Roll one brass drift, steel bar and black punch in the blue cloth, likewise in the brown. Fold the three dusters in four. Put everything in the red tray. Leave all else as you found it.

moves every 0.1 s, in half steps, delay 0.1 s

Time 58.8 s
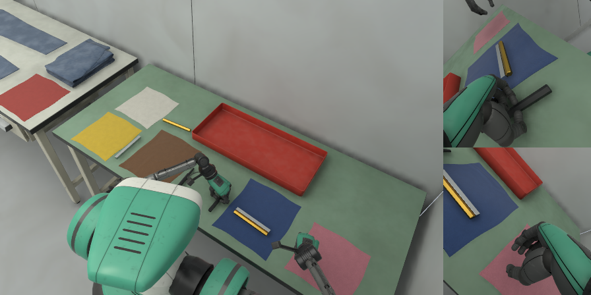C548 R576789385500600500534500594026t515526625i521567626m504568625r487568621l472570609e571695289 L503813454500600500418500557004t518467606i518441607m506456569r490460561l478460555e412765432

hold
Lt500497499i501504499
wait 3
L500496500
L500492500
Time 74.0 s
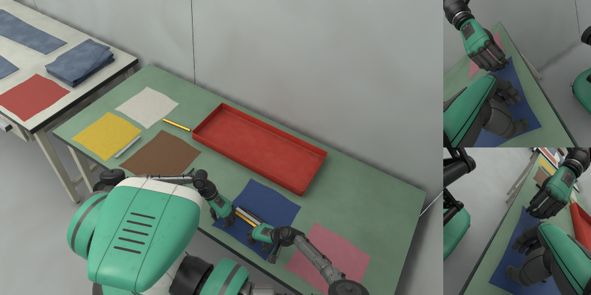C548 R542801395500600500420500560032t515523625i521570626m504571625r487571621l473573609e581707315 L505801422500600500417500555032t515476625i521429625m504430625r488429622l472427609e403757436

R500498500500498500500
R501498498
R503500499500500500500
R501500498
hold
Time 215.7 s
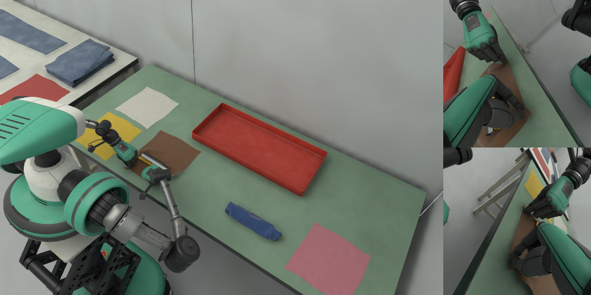C548 R430806471513597523421496561000t510541624i518549625m506545563r490543556l478542551e473758369 L398807497504600507417500555000t514460625i516446626m506456570r490460562l479461555e297739516

R513470519491500508500 L510470514494500504500m500500497l500500498
R514472520489500507500 L511474516492500506500m500500497r500499497l500499498
R514474522489500507500 L514476520492500506500m500500497
R516476522489500507500 L516478522492500506500l500499499e524490510
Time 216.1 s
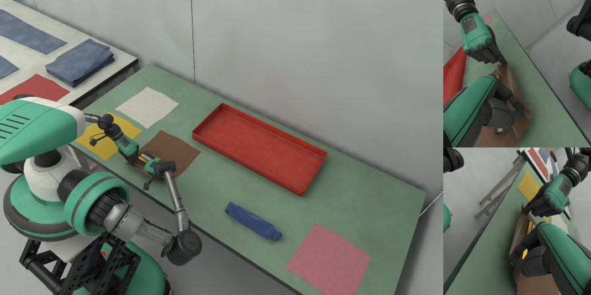C548 R433800475509598516421497562000t510541624i518549625m506545563r490543556l478542551e474758375 L400802499502600503417500555000t514460625i516446626m506456566r491460558l479460553e299738518

R516478522491500508500 L516480522492500506500m500499498r499499499l500499499
R514482520492500506500 L513484519494500506500
R510490514494500506500 L510488514494500504500r499499499l500499499
R506494508 L506492508r500499499
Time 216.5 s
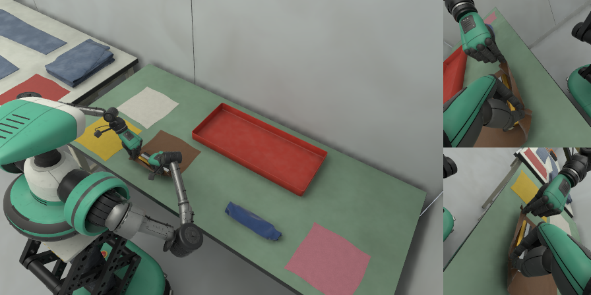C548 R435796479504599509421497562000t510541624i518549625m506545563r490543556l478542551e475759382 L403798503498600497416499555000t514460625i516446626m506455563r490459557l478459551e303737519

Lr500498499
hold
L500500500
hold
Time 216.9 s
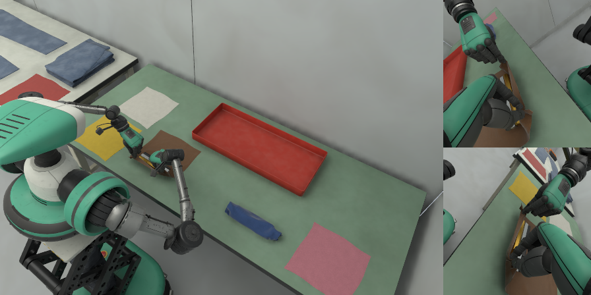C548 R436795480502600508421497562000t510541624i518548625m506545563r490543556l478542551e475759383 L404797504497600496417499555000t514460625i516446626m506455563r490457556l478458551e304736520

R504498506497500501500 L504498506497500501500
R510496514492500504500 L508496513494500504500
R518494523489502507500 L516494522492500506500
R523494531487502508500 L520494528491500508500
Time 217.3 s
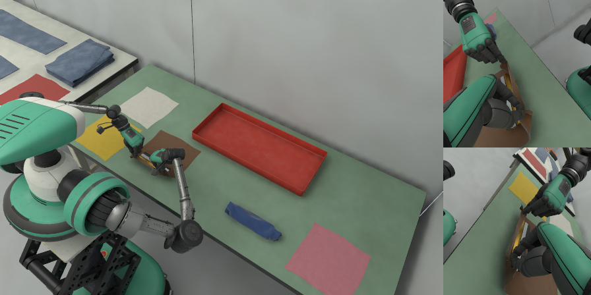C548 R437795481501600506421497562000t510541624i518548625m506545563r490543556l478542551e475759385 L405797505496600494417499555000t514460625i516446626m506455563r490457556l478458551e306737520

R525496534486500510500 L520496528491500508500
R521498532485500512500 L518498527491500508500
R520504528485500512500 L517504525489500507500
R520510528486500510500 L516508522489500507500
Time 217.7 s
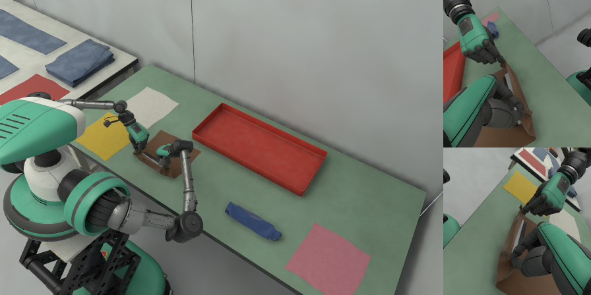C548 R441794487494600496422498562000t510541624i518548625m506545563r490543556l478542551e474760395 L408796511490599488417499555000t514460625i516446626m506455563r490457556l478458551e313738521

R520516528486500510500 L516514522489500507500
R518520527486500510500 L516516522491500508500
R519526525486500510500 L516520520491500508500
R517528525486500510500 L516522520491500508500
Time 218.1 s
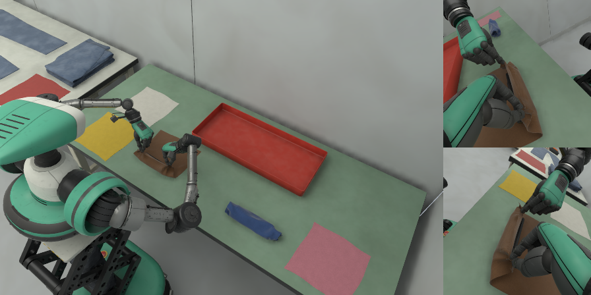C548 R445797492486598485422498562000t510541624i518548625m506545563r490543556l478542551e472760404 L411798515485597480417499555000t514460625i516446626m506455563r490457556l478458551e320740521

R514528520489500507500t508521492i503480490 L513520519492500506500
R510520514492500504500t508524490i504477488 L510516514494500504500
R506512506t508523491i504478489 L504510508
Rt508519493i503482492
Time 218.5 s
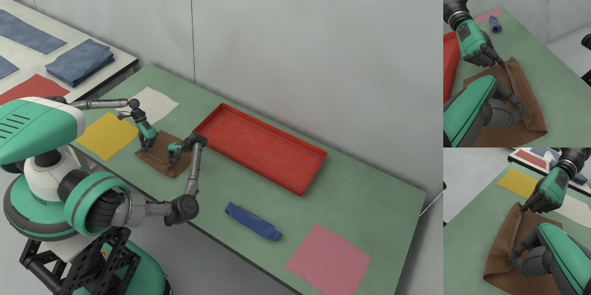C548 R448802496481596477422499562000t509541624i517548625m506545563r490543556l478542551e469760412 L414802519481595474417498555000t514460625i516446626m506455563r490457556l478458551e327742520

L500498500500500500500
L500498500
R500500500499500502500t508520493i503482491
hold
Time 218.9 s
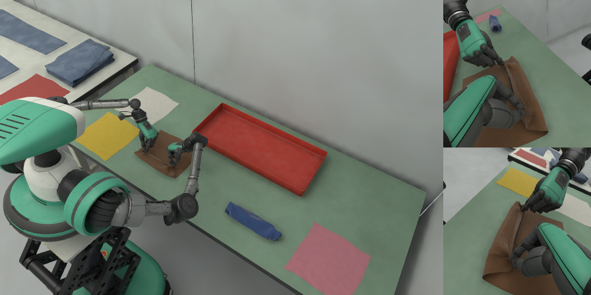C548 R448803496481596477422499562000t509541624i518548625m506545562r490543556l478542551e469760412 L414803519481595474417498555000t514460625i516446626m506455563r490457556l478458551e328742520

hold
R503498499i503482491 L499500502t506461478
R507500498t507511496i501490495m500499503r500499502l500499501 L498500506t505472486i506527485m500500502r500501502l500501501
R509500499t506496500i499507500m500499506r500498507l501498506 L497500508t502495496i501504496m500500504r500503506l501502505
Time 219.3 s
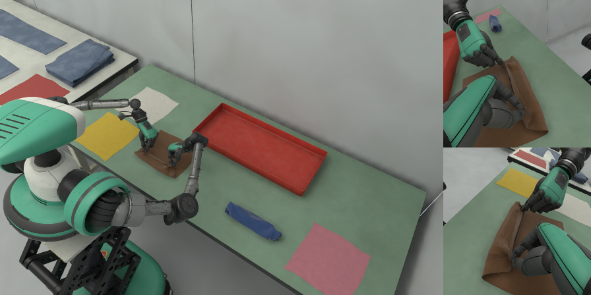C548 R448803496480595477422499562000t509542624i518548625m506545562r490543556l478542551e469760412 L414803519481595474417498555000t514460625i516446626m506455563r490457556l478458551e328743520

R509502499t506485501i498519501m500499510r500498506l501498505 L496502507t501513499i499488499m500501509r500502508l501503506
R509500499t507483501i498520501m500500509l500499503 L496502507t501516501i499485500m500501505r500501507l501502506
R507500498t503487500r500500502l500500502 L496500507t501516501i499485501e501494503
R504500499t501495500i500505500r500500502 Lt500506501i499494501m500500502r500500502e501492503
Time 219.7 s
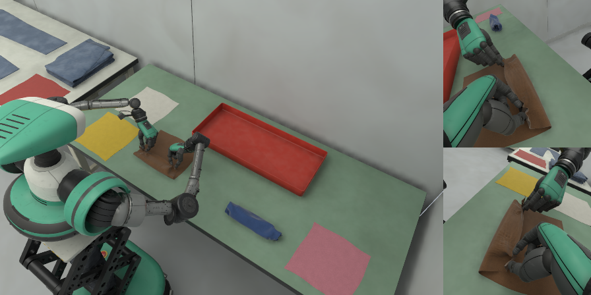C548 R450803496480595477422499562009t514530625i516564625m506543573r490541562l479539556e469760412 L413803521481595474417498555008t515469624i516437625m506456571r490459564l479461557e328743520

Ri500501500 Lt500501500l500500501
Rt500501500i500499500r500500502l500500502 Li500501500m500500502
Rr500500502 L499500502m500500502
Lm500500502
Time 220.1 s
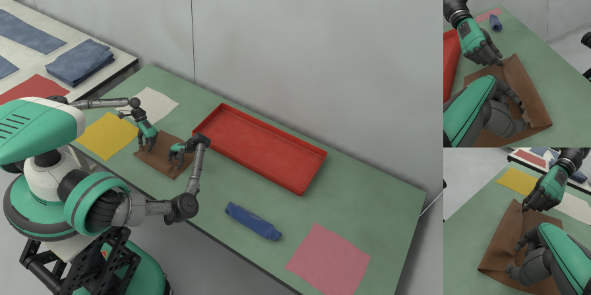C548 R450803496480595477422499562017t516525624i515569625m506544575r490541564l478539558e469760412 L413803521481595474417498555017t515475624i515431626m506456572r490459565l479461559e328742521

L500500500
hold
hold
hold
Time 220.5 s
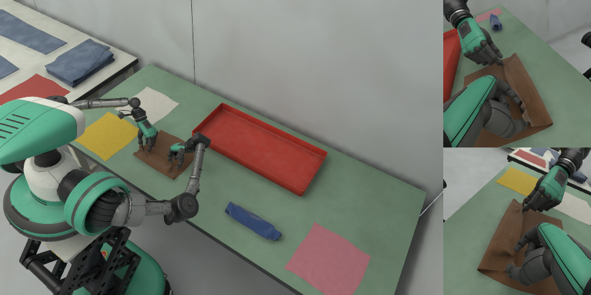C548 R450803496480595477422499562016t516525624i515568625m506544575r490541566l478539559e469760412 L413803521481595474417498555016t515475624i515431625m506456574r490459566l479461559e328742520

L501498498
hold
hold
hold
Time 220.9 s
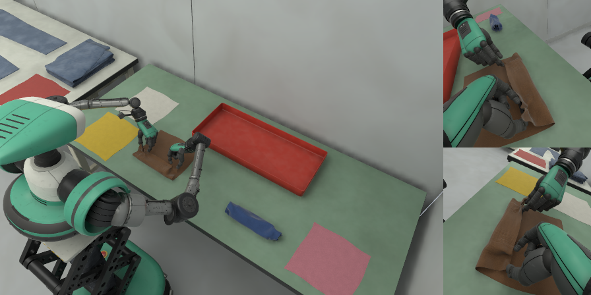C548 R450803496480595477422499562016t516525624i515568625m506544575r490541566l478539559e469760412 L413803521481595474417498555016t515475624i515431625m506456574r490459566l479461559e328742520

hold
R501494503501500498500 L501496503503500499500
R504490506504498495500 L504492506505498497500
R510486514507498492500 L508486513509498492500
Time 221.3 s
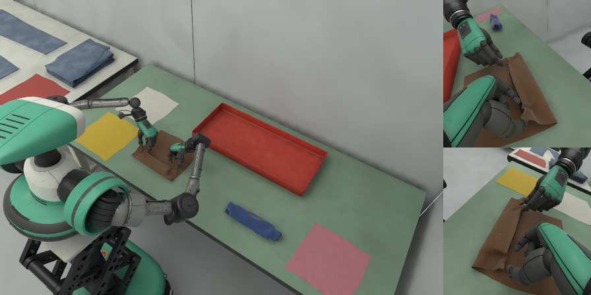C548 R451803496481595477422499562016t516525624i515568625m506544575r490541566l478539559e469760413 L413803521481595474417498555016t515475624i515431625m506456574r490459566l479461559e328742521

R514484520510496489500 L512484521513498492500
R519486525512496489500 L516486527516498491500
R522490529514494490500 L521490530516498489500
R525494532516494491500 L524494536515498488500
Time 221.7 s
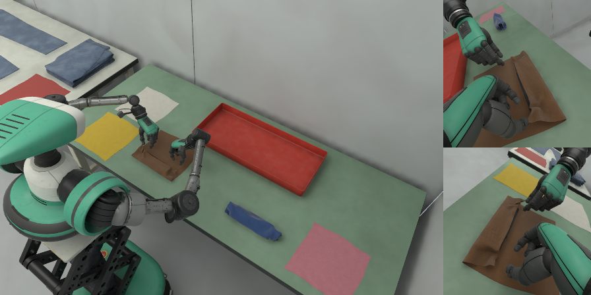C548 R454800500488598483420501560016t516525624i515568625m506544575r490541566l478539559e470758414 L416800525486597482416498554016t515475624i515431625m506456574r490459566l479461559e327740521

R526494534516494489500 L524496540516498489500
R528496535516496491500 L523496544516498489500
R528496537514496490500 L525496544516498489500
R528498537514496490500 L526498542516498489500
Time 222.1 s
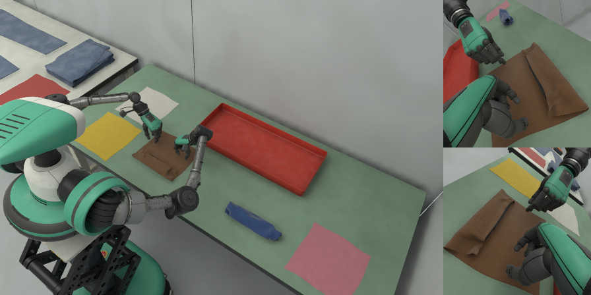C548 R459800507495600493418500557016t516525624i515568625m506544575r490541566l478539559e469756418 L421800534494600493415499553016t515475624i515431625m506456574r490459566l479461559e329740521

R528502537515496488500 L526502542516500489500e516494501
R528508537516496489500 L525508544515500488500
R528514537516498489500 L526514542514500490500
R528520537514498490500 L524520542514498490500
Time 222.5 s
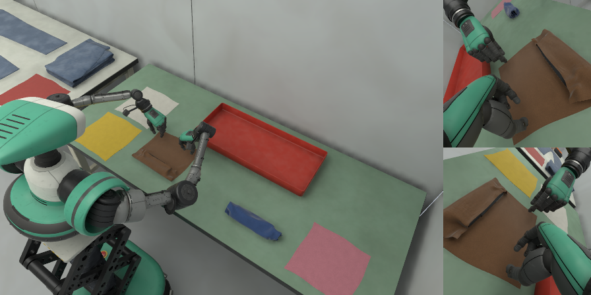C548 R465800515502600503416500555016t516525624i515568625m506544575r490541566l478539559e468754423 L426800543502600504415500552016t515475624i515431625m506456574r490459566l479461559e333739521

R526522534514498490500 L523524539514500490500
R523520527511498491500 L519520532511500491500
R515514518508500494500 L514514522508500494500
R507506511 L507506511
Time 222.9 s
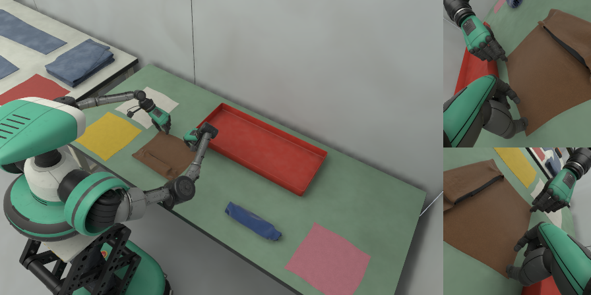C548 R471805523509599512416501554016t516525624i515568625m506544575r490541566l478539559e466753427 L431804551508599512415501552016t515475624i515431625m506456574r490459566l479461559e338742519

hold
R500500500
L498500499
hold
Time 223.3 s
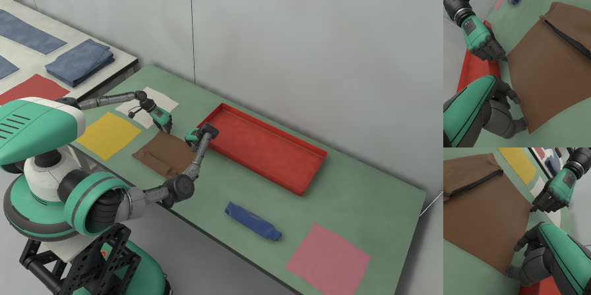C548 R472806524510599514416501554016t516525624i515568625m506544575r490541566l478539559e465753428 L432805553509599514415501552016t515475624i515431625m506456574r490459566l479461559e339742519

hold
R498502499 L500502500
R498506499 L500506500
R497510501 L500510500
R497512501 L498512499
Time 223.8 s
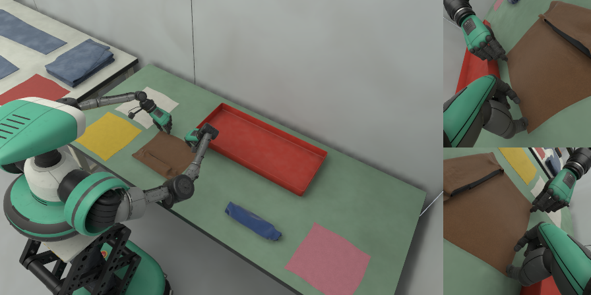C548 R472806524510599514416501554016t516525624i515568625m506544575r490541566l478539559e465753428 L432806553509599514415501552016t515475624i515431625m506456574r490459566l479461559e339742519

R497514501 L497512501
R497514501 L497514501
R497512501502500501500 L500512500
R497508501 L499510497
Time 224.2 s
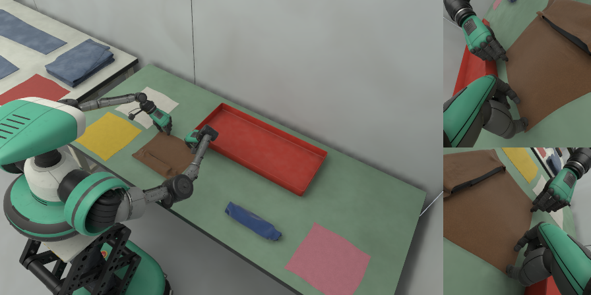C548 R471809524510599514416501554015t515525624i515568625m506544575r490541566l478539559e464754429 L432808553510599514415501552016t515475624i515431625m506456574r490459566l479461559e340744518

L498510499500500500500
R499508502 Lt501499500
Ri499501500
R500508500 L500510500
hold
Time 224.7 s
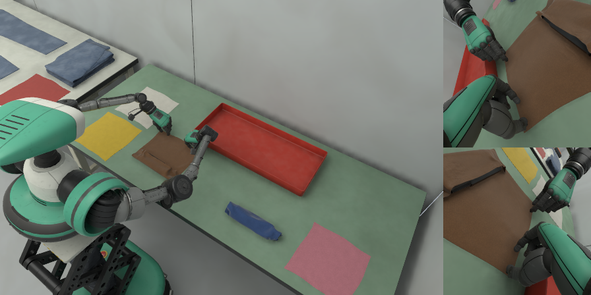C548 R471809524510598515416500554016t515525624i515568625m506544575r490541566l478539559e463754429 L432809553510598515415501552016t514475624i515431625m506456574r490459566l479461559e340744518

Rt500502500i500498500 Lt501498500i499503500
R497508501t500504500i500495500 L503510499t501496500i500505500
R497508503t500505500 L505510497i500505500
R496508505i501495500 L505510497t501495500i501506500
R497508503t501504500i501495500 L506510496t501495500i500506500
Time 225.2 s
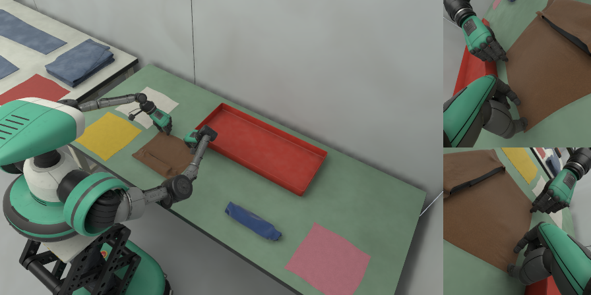C548 R470809525510598515416500554011t514528624i515564625m506544575r490541566l478539559e463754429 L432809553509598515415500552014t514475624i515435626m506456574r490459566l479461559e340744518

R497508503t501504500i501495500 L506510496t501494500i500506500
R495508503t501504500i501495500 L506510496t501495500i501507500
Rt500504500i500495500 L505510497t501494500i501507500
R497508501t500504500i500495500 L505510497t501494500i501507500
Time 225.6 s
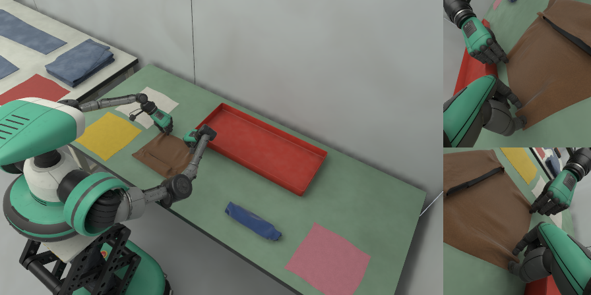C548 R469809526509598515416500554004t515533624i516559626m506544575r490541566l478539559e463754430 L433808552510598515415501552006t514470625i516442626m506456574r490459566l479461559e341744518

Rt500504500i500495500 Lt501493500i501507499
R500508500t500504500i501494500 Lt501493499i501508498
Rt500504500i501494499 Lt501492499
Rt500504500i501493498 Lt502492499
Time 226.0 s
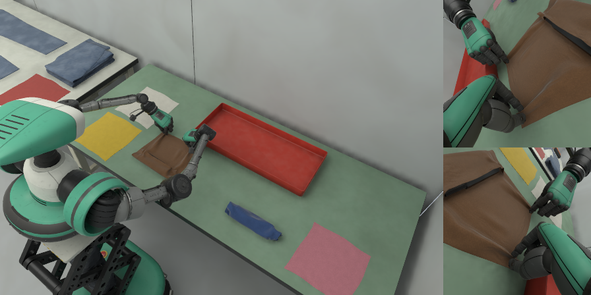C548 R469809526509598515416500554000t515537624i516554626m506544575r490541566l478539559e463754430 L434808552510598515415501552000t513466625i517450625m506456574r490459566l479461559e341744518

Rt500505500i501493498
Rt500506500 Lt501492499i500501500
Rt501509497i502490497m500500499 Lt502490497i501508497
Rt503524490i505475489m500500497r500500498l501500498 Lt504475490i504523489m500500497r500500498l500499498
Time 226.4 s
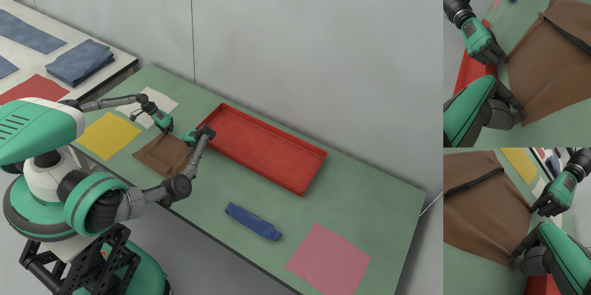C548 R469809526509598515416500554000t514539625i516554626m506544575r490541566l478539559e463754430 L434808552510598515415501552000t513463625i517448626m506456574r490459566l479461559e341744518

Rt505536480i508462478r500500497 Lt506462481i507535479r500500497l501500497
R501504498t506540478i509460475m500500497l501501497 L499506497t507458477i509538474m500500497r500500497l501499497
R499498496m500500497r500500497 L499500496i508538475m500500497r500500497l501499498
R497490495m500500497r500500497l500500498 L497490495m500500497r500500497l500500498
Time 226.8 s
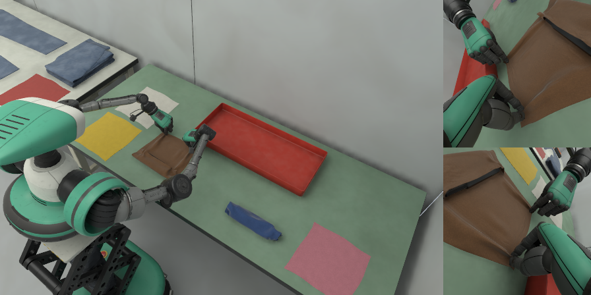C548 R469809526510598515416500554000t515540625i516553626m506544571r490541563l479540556e463754430 L434809552510598514415501552000t513462625i517450625m506456571r490459562l479460556e341744518

R496480492m500500497l500500498 L496480494m500500497l500500498
R492468491t504532484i507466482m500500497r500500497l500500498e515492486 L492468491t506463481i507535478m500500497r500500497l500500498e478482509
R491462489t503524489i505474488m500500497l500501498 L491462489503500499500t505470487i505528485m500500497l500499498e473478512
R492456487503500499500t502520492i504478491m500500497r499501497l500501498 L490454486t504478492i503520491m500500497r500499497l500499498
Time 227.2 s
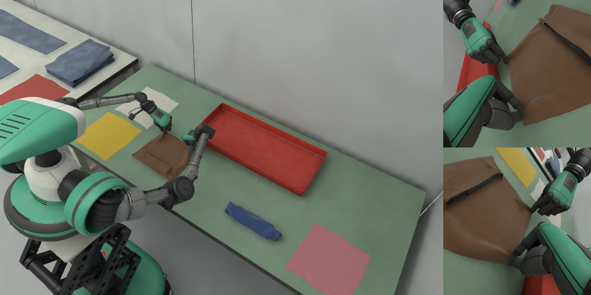C548 R468805524510598515416500554000t515540625i516552626m506544567r491540559l479540554e465754427 L433804550510598514415501552000t513462625i517451625m506456567r490459559l479460553e338742519

R489452484503500499500m500500497l500501498 L487452483503500499500m500500497l500499498
R487448481503500497500r500501498l500501498 L486446480503500497500t504476491i503522490r500499498
R484448478503500497500m500501498r500501499 L482448477t504477492i503520491m500499498r500499499l500499499
R482450473503500497500 L480448472503500497500
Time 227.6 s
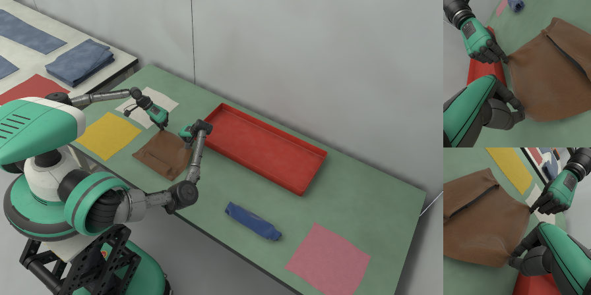C548 R465795521511598517416501554000t515539625i517552626m506544564r490541557l478542551e469754422 L431794547511598517415501552000t513462625i518451625m506456563r490458556l478459551e331738521

R479450470503500499500r500502499 L479448470r499499499
R477454467503500499500t502523491i504477490 L477452467503500499500
R476458464503498499500t503527488i505473487 L474456464503500499500e459478503
R475464462505498497500t504530486i506470485 L473462461503502497500e455476502
